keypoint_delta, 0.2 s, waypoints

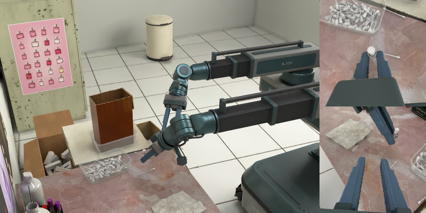R 18 769 1166, -24 57 -78, -96 0 29, 26. L -63 816 1071, -50 77 40, 62 0 78, 12. Camera 1413, -1 50 87, 100 2 0

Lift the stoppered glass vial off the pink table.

R445498463552504506548504483 L504500475528500517535500544
